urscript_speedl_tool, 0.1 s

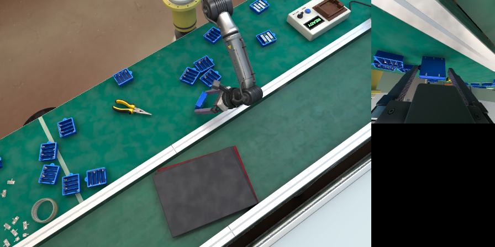R -11 993 579, -64 69 33, -45 0 -89, 80. Camera 1786, -7 89 44, 100 8 0

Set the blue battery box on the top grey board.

speedl(in_tool([-0.013, 0.002, -0.012, 0.01, 0.69, -0.01]), a=5)
rq_move(0)
